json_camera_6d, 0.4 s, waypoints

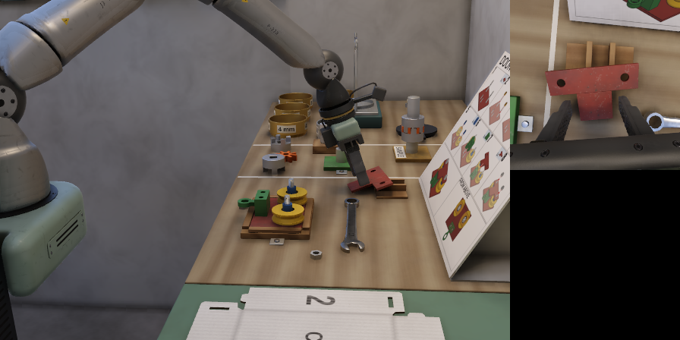R 210 8 1270, 35 90 26, 3 27 -96, 62. Camera 459, -4 -95 -32
{"arm": {"position": [0.210, 0.008, 1.270], "rotation": [0.935, -0.349, -0.067, 0.031, 0.269, -0.963], "gripper": 0.062}}

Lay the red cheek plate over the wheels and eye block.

{"arm": {"position": [0.215, 0.018, 1.272], "rotation": [0.934, -0.350, -0.068, 0.031, 0.270, -0.962], "gripper": 0.062}}
